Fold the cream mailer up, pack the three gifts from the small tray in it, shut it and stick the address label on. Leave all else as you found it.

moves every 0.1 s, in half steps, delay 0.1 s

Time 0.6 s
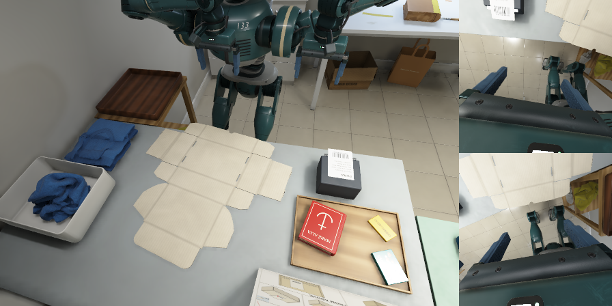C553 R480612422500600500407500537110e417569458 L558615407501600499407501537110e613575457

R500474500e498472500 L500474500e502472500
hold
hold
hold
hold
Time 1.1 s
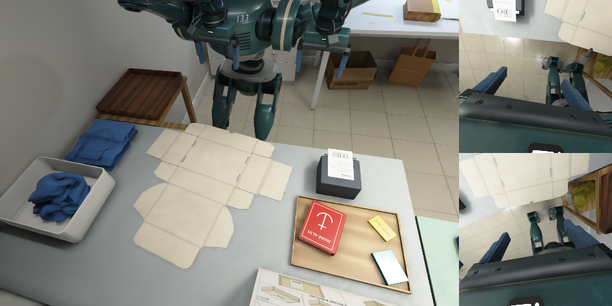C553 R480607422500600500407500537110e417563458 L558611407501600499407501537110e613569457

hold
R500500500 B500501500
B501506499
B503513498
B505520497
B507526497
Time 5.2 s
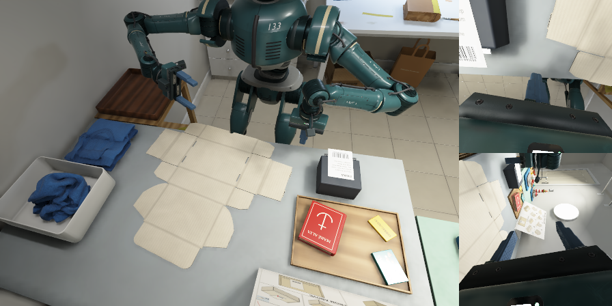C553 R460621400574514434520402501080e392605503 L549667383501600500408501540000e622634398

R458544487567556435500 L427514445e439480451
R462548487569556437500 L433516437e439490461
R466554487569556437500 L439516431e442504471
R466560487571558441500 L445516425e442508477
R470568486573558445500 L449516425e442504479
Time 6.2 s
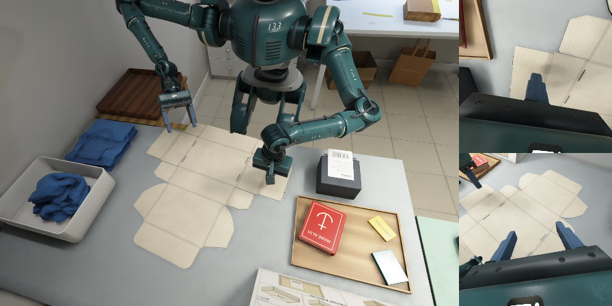C553 R445652393519568430408488463080e398578489 L519674349501600500408501540000e587631380

R508588490574578483500e534528375 L451516425
R518588494572582487500e528572378 L451516425
R522580496566578491500e530584390 L457516433
R518558498548560495500e531562420 L467514449
R512534500528538498500 L479510466
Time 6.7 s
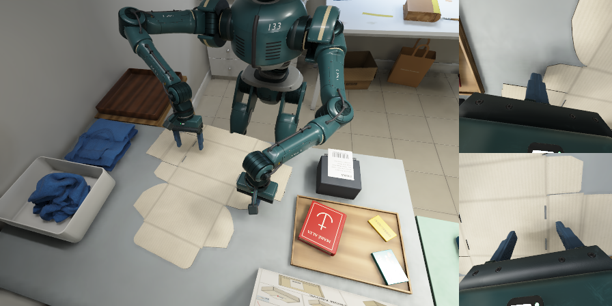C553 R447674391497598480405503530080e408585457 L507678330501600500408500540000e566628378

R504512500512516500500 L490506484
L498502494
R500500500500500500500
hold
hold
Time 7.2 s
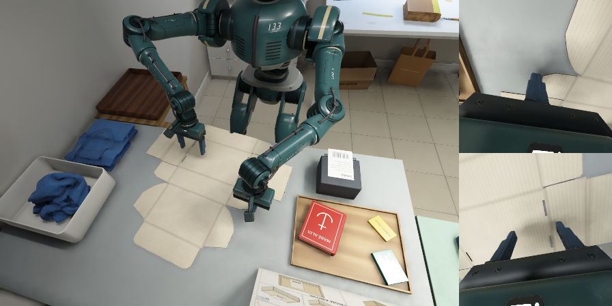C553 R448677391495599489409500541080e411589451 L505679327500600500408500540000e560626379

R498520500
R498540500
R500548500
R500540498
R500524500
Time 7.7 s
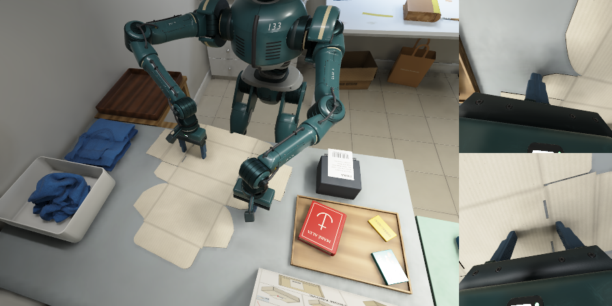C553 R448683391495599489409500541080e412593449 L505679327500600500408500540000e560626379

hold
hold
hold
R498526500
R498528496
R490528478
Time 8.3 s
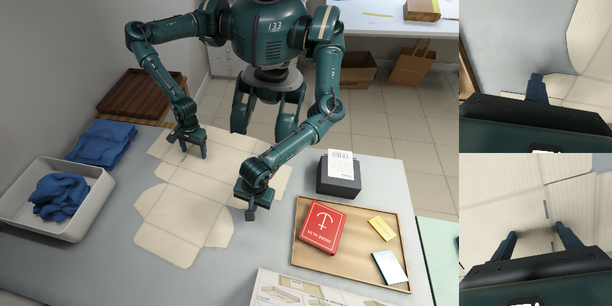C553 R448683391495599489409500541080e412593449 L505678328500600500408500540000e560626379

R479528454e516516480
R471528440
R469528444
R498504496500500500500
R498504496 L498502498
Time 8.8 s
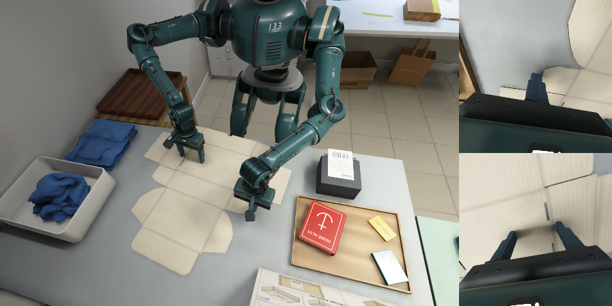C553 R447683386496599490409500541080e414594447 L505679328500600500408500540000e560626379

hold
hold
hold
R498506498
R496508494 L500502500
R492508488
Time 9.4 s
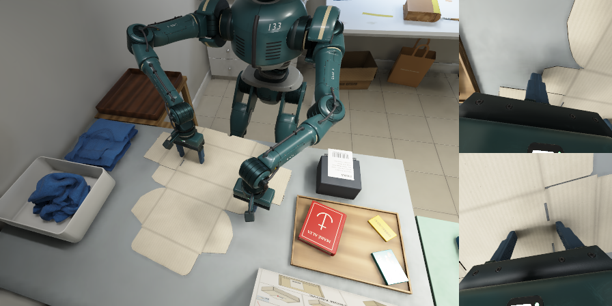C553 R447683385496599490409500541080e414594447 L505679327500600500408500540000e560626379

R490508482
R488508480
R488508480
R490508482
R492508486
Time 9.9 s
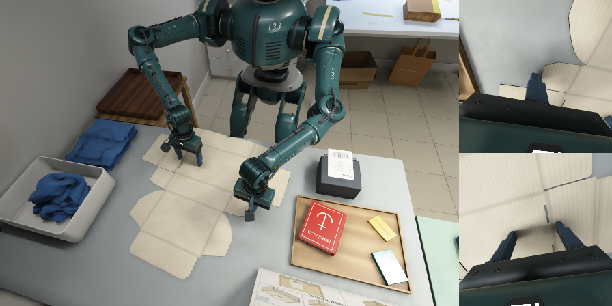C553 R445683382496599490409500541080e415596445 L505679328500600500408500540000e560626379

R494508490
hold
hold
hold
R498514498 L506518506500498500500
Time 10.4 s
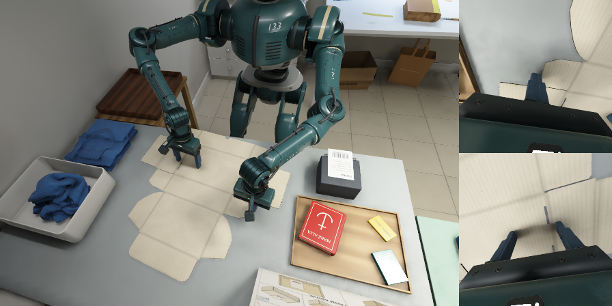C553 R444683380496599490409500541080e415596445 L505679327500600500408500540000e560626379

R498520498 L512534512
R498526500 L512540508500498500500
R498530500 L504530500
L500524498
hold
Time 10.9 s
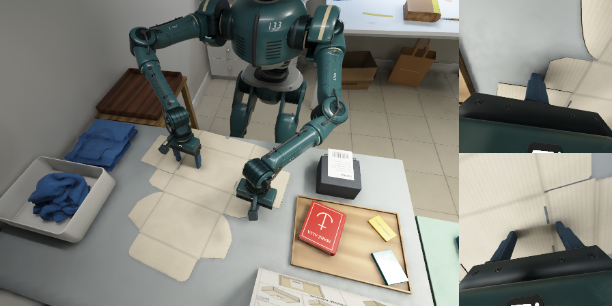C553 R444684380496599489409500541080e415597445 L507683329499600499408500539000e563629379

hold
L496514502
L490504506
L484502508
L482500508
L488490500502500504500
L488478500506500512500
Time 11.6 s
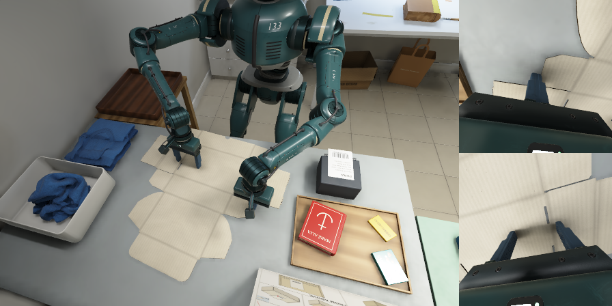C553 R444684380496599490409500541080e415597445 L505683331500600499408500539000e562630379

L484468502514500532500
L480466504523500552500
L474468506527500564500
L468470508527500566500
L456470515521500556500
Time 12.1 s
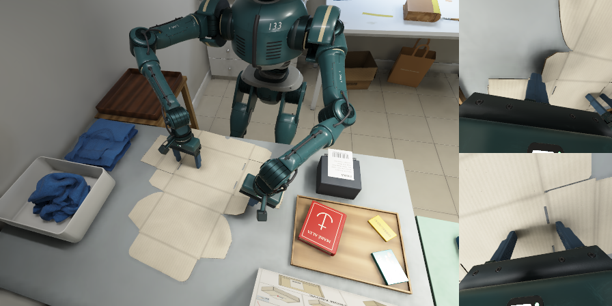C553 R444684380496599490409500541080e415597445 L503675332469594513413467536000e570632379

L444474519515498538500
L434486525498498498500e472492496
L428504527483500462500e442464491
L428514527475500446500e416456493
L440516523475500448500
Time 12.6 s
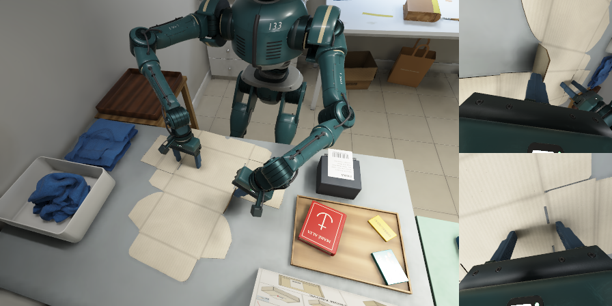C553 R444684380496599490409500541080e415597445 L490670337456588517419453534000e567632380

L448532519481500460500
L454546517490500474500
L464552513496500486500
L476548506498500494500
L488532502
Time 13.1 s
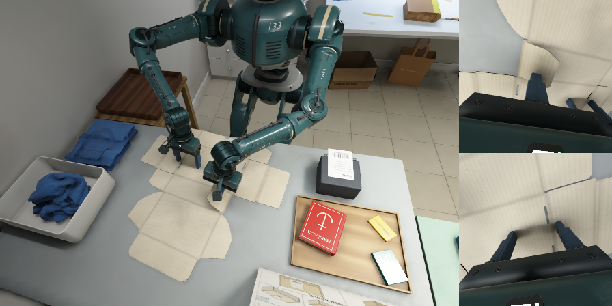C553 R444684380496599490409500541080e415597445 L477677342485599503409485539000e547628383

L498510498
L510478492500500500500
L524452486500500498500
L548446475498500492500
L572454471498500486500
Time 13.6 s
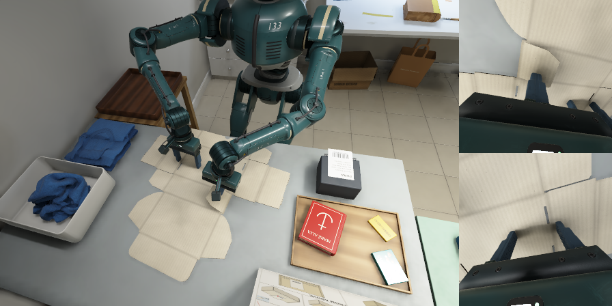C553 R444684380496599490409500541080e415597445 L478675342486599502409487539000e548627382

L588474499498500486500
L595492537500500490500e604518482
L595506571502500492500e618528492
L593508589502500494500e616528502
L592512599502500494500
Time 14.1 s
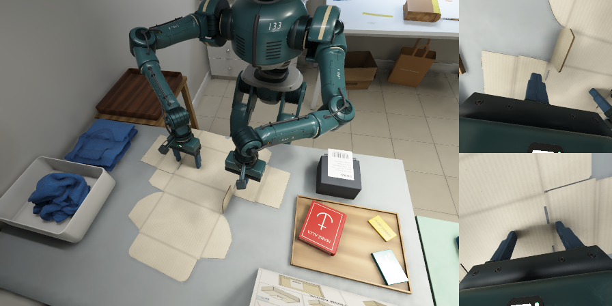C553 R444684380496599490409500541080e415597445 L500669347495600499408496539000e570628378

L592512601502500494500
L588524599502500494500
L577538593
L555552571
L531558546504500498500
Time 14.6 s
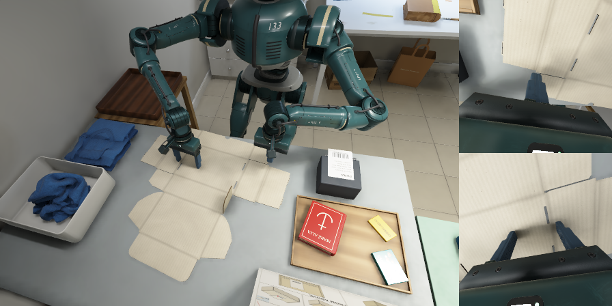C553 R444684380496599490409500541080e415597445 L523673372499600498408500539000e596635384

L510552522
L502538506
L498520498
L498510498
L498506498
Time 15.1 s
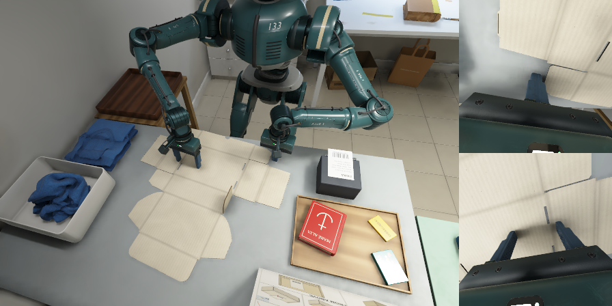C553 R444684380496599490409500541080e415597445 L528683379500600500408500539000e601639387

hold
L496506498
L490504500
L482502502
L480502504
L486500502
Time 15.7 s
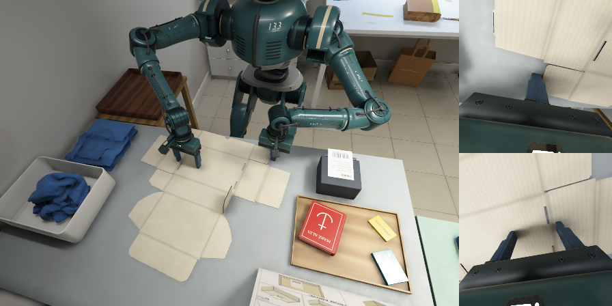C553 R444684380496599490409500541080e415597445 L526683379500600500408500539000e600639387

L490490500502500504500
L488478500506500514500
L484470502515500534500e544488513
L478466504523500552500
L474466506527500564500
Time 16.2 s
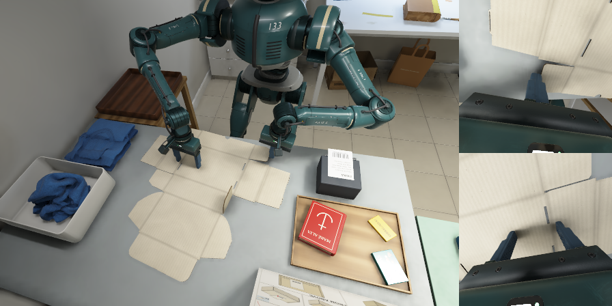C553 R444684380496599490409500541080e415597445 L524679380486599506409484538000e603638388

L468468508527500566500
L456470513523500556500
L442472519515500536500
L432486525500500498500
L430504527485500464500
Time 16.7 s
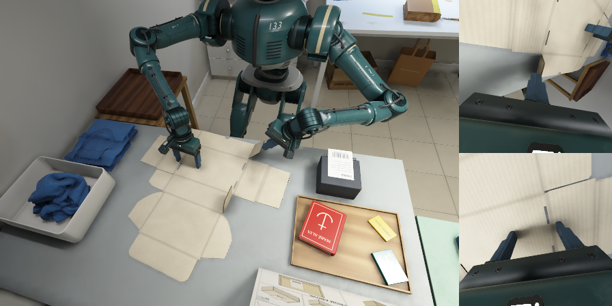C553 R444684380495599489409500540080e415597445 L515669384446581522425442532000e615639395

L432516525477502446500
L442516521477500446500
L448530519483500460500
L452544517490500474500
L464550513496500486500
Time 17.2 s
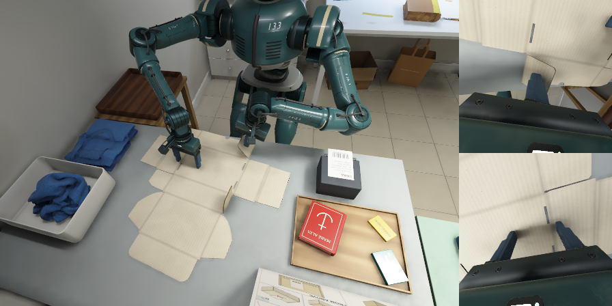C553 R444684380496599490409500540080e415597445 L500674390483598507410481538000e584640383

L476546508498500494500
L488530502
R500528502 L498508498
R502510508500498500500 L514472490500500498500
R500492514498496500460e492482512 L532446482500500496500
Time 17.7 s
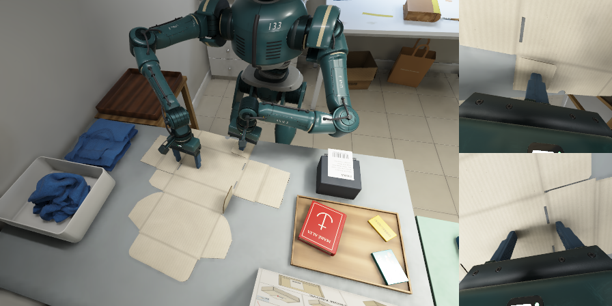C553 R444684380496599489409500540080e415597445 L496681391487599505409486538000e576642384

R472480506502496500460 L556440475498500492500e538460483
R436470489504498498460 L567454465494500488540
R402476472508500496460 L533472433490500488540
R385484462510500496460 L485488410486500490540
R383490460510500496460 L437500419486500494540
